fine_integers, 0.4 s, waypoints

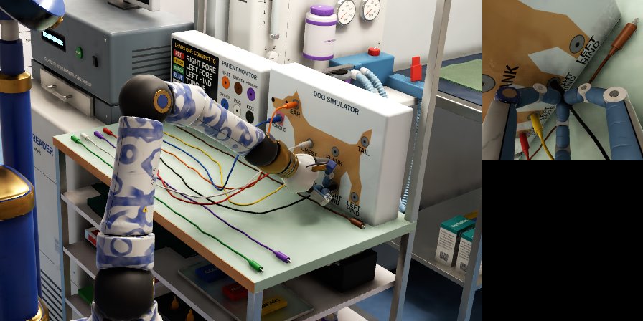R 652 116 50, 81 0 -58, -58 -1 -81, 6, tips 0 -12 131, 10 5 131, -9 5 131. Base. Camera -536 -1068 842, 57 72 -40, 80 -60 5
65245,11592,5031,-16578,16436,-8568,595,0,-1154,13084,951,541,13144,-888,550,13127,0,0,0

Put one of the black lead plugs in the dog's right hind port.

65237,11623,5016,-16575,16428,-8572,1123,0,-1664,13198,1314,764,13222,-1311,780,13209,-33,-1,3
